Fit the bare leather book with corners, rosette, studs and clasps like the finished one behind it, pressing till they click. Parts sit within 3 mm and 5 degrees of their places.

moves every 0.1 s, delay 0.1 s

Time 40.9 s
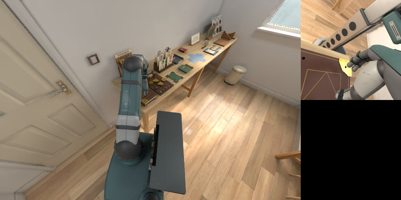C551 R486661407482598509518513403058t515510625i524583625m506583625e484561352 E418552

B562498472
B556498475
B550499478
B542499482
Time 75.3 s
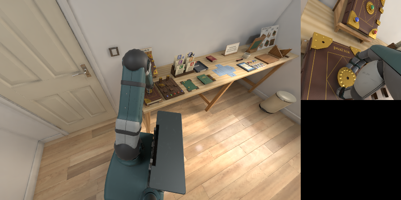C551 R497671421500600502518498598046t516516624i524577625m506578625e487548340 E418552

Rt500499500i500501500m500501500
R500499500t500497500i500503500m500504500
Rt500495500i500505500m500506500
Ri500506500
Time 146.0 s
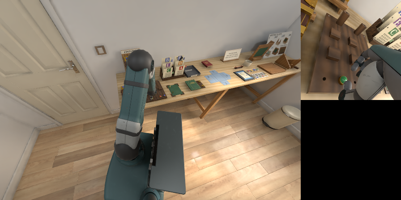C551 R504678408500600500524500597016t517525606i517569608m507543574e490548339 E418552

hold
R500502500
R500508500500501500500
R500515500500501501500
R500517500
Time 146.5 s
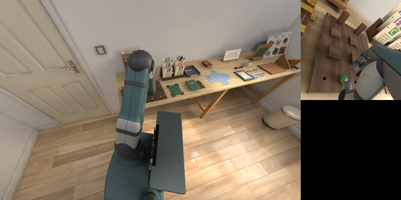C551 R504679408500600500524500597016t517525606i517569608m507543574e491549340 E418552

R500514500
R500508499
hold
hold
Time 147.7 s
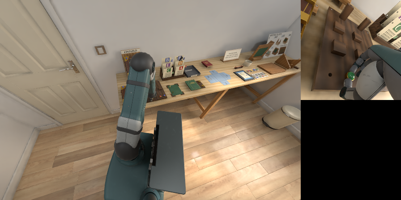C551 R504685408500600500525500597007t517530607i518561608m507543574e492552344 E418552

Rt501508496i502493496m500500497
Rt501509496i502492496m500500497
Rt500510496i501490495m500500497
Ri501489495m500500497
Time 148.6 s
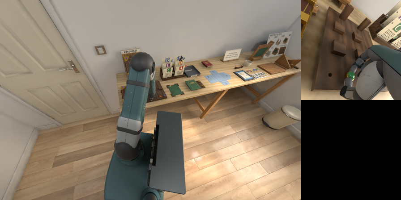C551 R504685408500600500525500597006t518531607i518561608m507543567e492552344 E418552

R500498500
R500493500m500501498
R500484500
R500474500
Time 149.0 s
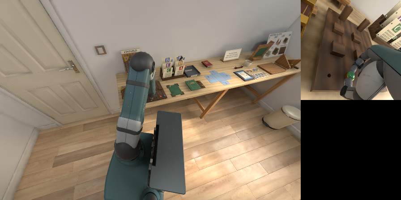C551 R504683408500600500525500597006t518531607i518561608m507544564e491552343 E418552

R498465501500499500500
R493457502500498500500
R480463504500495500500
R463479507500492500500
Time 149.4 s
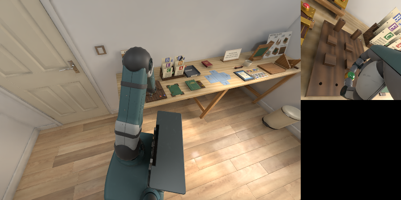C551 R502668409500600500523500597006t518531607i518561608m507544563e489543334 E418552

R451494510500489500500
R447499511500488500500
R446500510500488500500
R444500510500488500500
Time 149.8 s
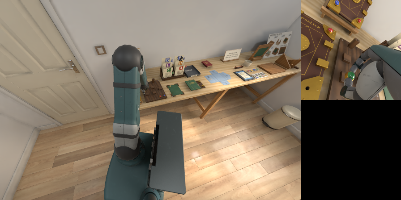C551 R483665412500600500508500600006t518531607i518561608m507544563e481541332 E418552

R444500511500488500500
R444501511500488500500
R450503509500490500500
R460509507500492501500
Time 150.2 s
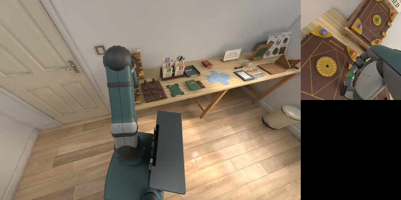C551 R461665417501600500491500600006t518531607i518561608m507544563e473542334 E418552

R474510504
R486506502500498501500
hold
hold
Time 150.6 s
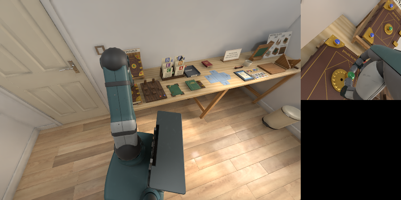C551 R452668418500600500485500599006t518531607i518561608m507544563e468545337 E418552

hold
R500504500502500501500t501514492i503484490
R500507499503500501500t502519489i504480486
R500507499t502520489i504479486
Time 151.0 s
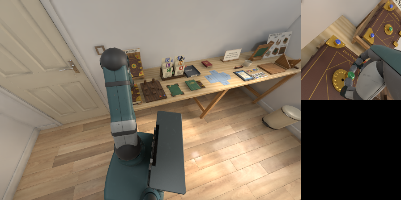C551 R452669418500600501485499599006t518531607i519561608m507544563e468546338 E418552

R500505500i502478485m500501499
R500504500t503521488
R500504500
R500503501
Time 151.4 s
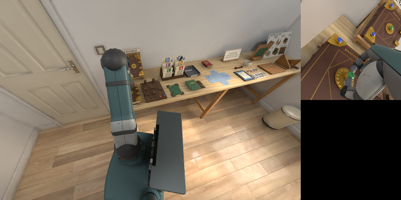C551 R452672418499600502485498599007t517531607i518561609m507545563e468547339 E418552

R500503501
R500504500
R500505500
hold
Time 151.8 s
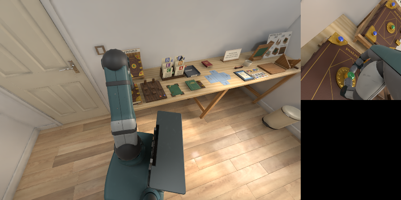C551 R452673418499600502485498599007t518531607i518561609m507545563e468548340 E418552

hold
hold
R500503500t503524485i506476482
R500506500t503525484i506475481
R500508500500500500500
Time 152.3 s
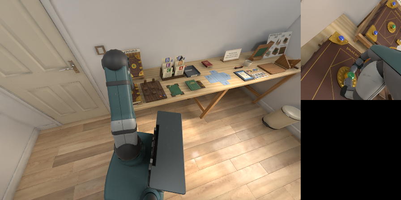C551 R452674418499600502485498599007t518531607i518561609m507545563e468549341 E418552

R500511500
R500513500i506475482
R500516499
R500515500
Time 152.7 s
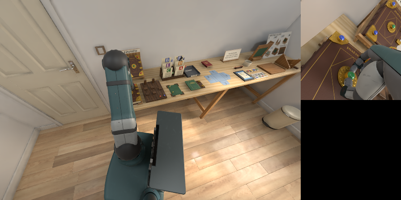C551 R452675419499600503485497599007t518531606i518561608m507545563e467549343 E418552

R500515500
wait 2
R500508500t502514494i503486493
R500502501t500500501i500499500
R500500501t500498500i500502500
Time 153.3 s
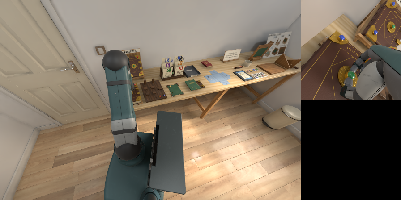C551 R452674419499600503485497599007t518531606i518561608m507545563e467549342 E418552

R499500500t499495500i499504500
Rt499492500i498509499m500499503
Rt499492501m500499506
Rt499497500i499504500
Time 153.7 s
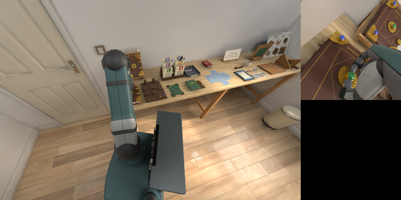C551 R452674418499600502485497599011t518528607i518564608m507545563e468549341 E418552

R500499500t500501499i500501500m500500506
R501496500t500502499m500500506
R507482500500502500500
R516469499500504500500m499499503
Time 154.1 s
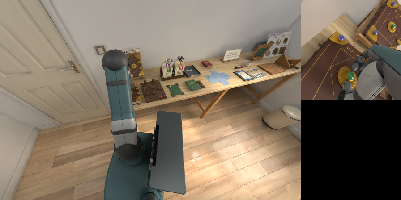C551 R452674418499600502485498599018t517524606i517569608m507544570e468548341 E418552

R532473499500507500500
R547488499500510500500
R554499500499511500500m500500501
R556501500499511500500
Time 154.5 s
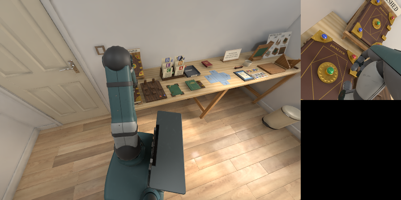C551 R461665418499600503492497600017t517524606i517569608m506543574e473543335 E418552

R557500499499511499500
R557500499500511500500
R557500499500512500500
R557500499500512500500
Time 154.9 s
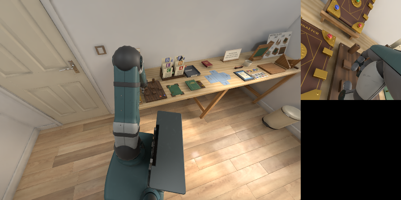C551 R486665418500600502511499599017t517525606i517569608m506543574e482543335 E418552

R558500499499511499500
R557501499499511499500
R557501499499511500500
R556500498500511500500
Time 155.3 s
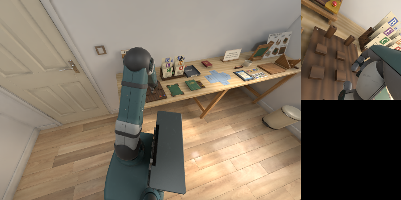C551 R509665418500600501527499596017t517525606i517569608m506543574e490544335 E418552

R555503497500510499500
R549507498500508499500
R534516499500505499500
R516524499500503500500
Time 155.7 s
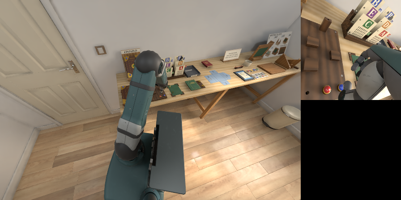C551 R530666417500600500540500592017t517525606i517569608m506543574e499547336 E418552

R505528499
R502526499
R501517500
hold
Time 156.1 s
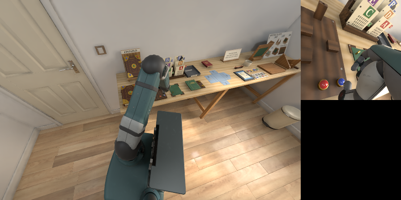C551 R534677417500600500543500590017t517525606i517569608m506543574e503554341 E418552

hold
R500499499
R500501499
R501508499
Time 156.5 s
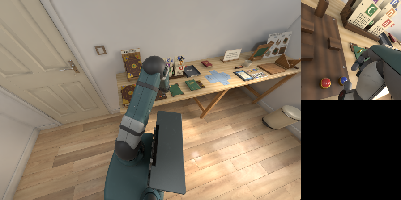C551 R534678417500600500543500591017t517525606i517569608m506543574e504555342 E418552

R501515498
R501517498499499500500
R500514499
R500508500500500500500
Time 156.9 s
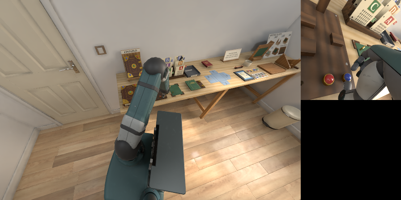C551 R535683416500600500542500591017t517525606i517569608m506543574e505558344 E418552

hold
hold
Rt501505500i501495500
hold
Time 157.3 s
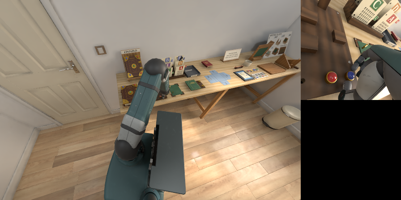C551 R535685417500600500542500591017t517525606i517569607m506543574e505559345 E418552

hold
Ri500495500
Rt500501500i500495500
Rt500502500
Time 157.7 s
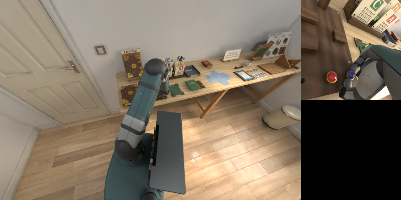C551 R535685417500600500542500591010t518529606i518564608m506543574e505559345 E418552

Ri499500500
Rt500502499i501497499m500500499
Rt500505497i501494497m500500497
Rt501508496i502490495
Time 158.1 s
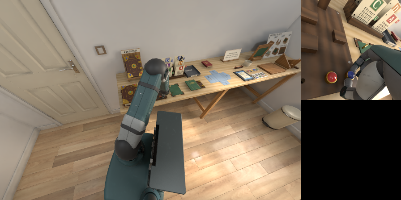C551 R535685417500600500542500591007t518530606i518562608m506543574e505559345 E418552

Rm500500497
Rt501509496i502489495m500500497
Rm500500497
Rm500500497
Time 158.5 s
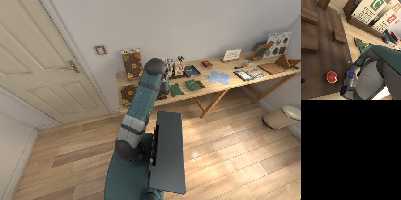C551 R535685417500600500542500591006t518531606i518561608m506544570e505559345 E418552

Rm500500497
hold
Rm500500497
hold
R501501500m500500497
hold
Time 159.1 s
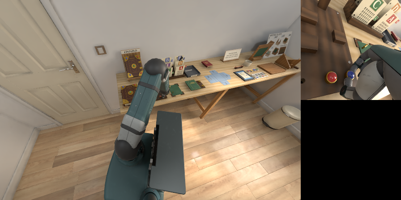C551 R535685417500600500542500591006t518531606i518561608m506544565e505559345 E418552

hold
Rm500501499
hold
R500498500
R500492500
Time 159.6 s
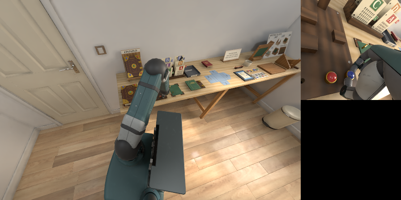C551 R535685417500600500542500591006t518531606i518561608m506544563e505559345 E418552

R500482500
R500471500
R496462499500499500500
R488457497500498500500
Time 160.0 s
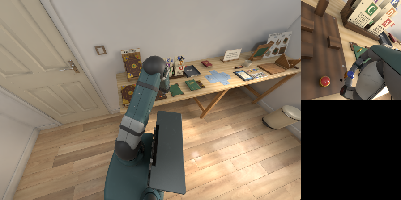C551 R535677417500600500542500591006t518532606i518561608m506545563e504555342 E418552

R474465493500496500500
R458482489500493500500
R447495487500491500500
R444500486500490500500
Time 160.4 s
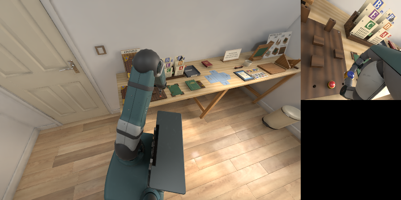C551 R522665413501600500535500594006t518532606i518561608m506545563e497545333 E418552

R443500486500489500500
R442500486499489500500
R442501486499489501500
R443500487500488501500
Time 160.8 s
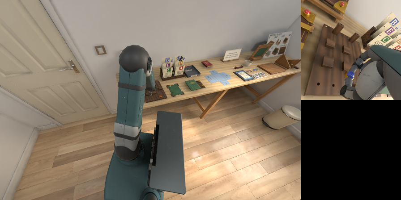C551 R502665408501600500522500597006t518532606i518561608m506545563e488540330 E418552

R442500487500488501500
R442500486500487501500
R441500486500487500500
R441500486500486500500
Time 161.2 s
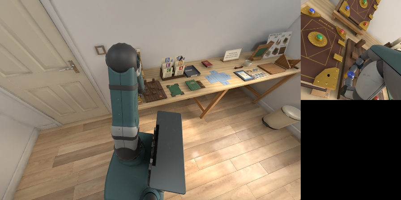C551 R477665401501600500503500600006t518532606i518561608m506545563e479537327 E418552

R441500486499486501500
R441500486499486501500
R447503487500487501500
R457509489500490501500
